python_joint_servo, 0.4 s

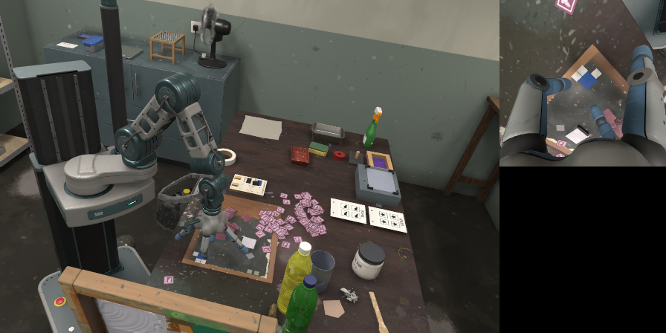R joints -68 46 29 130 0 21 -108, 396 266 54, 1 0 -100, -65 76 -1, 54, tips 0 -40 158, 110 0 149, 0 33 157, -124 0 138. Torso joints 589. Camera 1109 -253 1006, -61 56 -57, 61 78 12
arm.servo_j([-1.193, 0.804, 0.502, 2.269, 0.005, 0.363, -1.891])
arm.gripper.move(0.054)
arm.move_thumb(0.000, -0.040, 0.158)
arm.move_index(0.110, 0.000, 0.149)
arm.move_middle(0.000, 0.033, 0.157)
arm.move_ring(-0.124, 0.000, 0.138)
torso.move(0.589)

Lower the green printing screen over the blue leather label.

arm.gripper.move(0.062)
arm.move_thumb(0.000, -0.041, 0.158)
arm.move_index(0.105, 0.000, 0.152)
arm.move_middle(0.000, 0.041, 0.158)
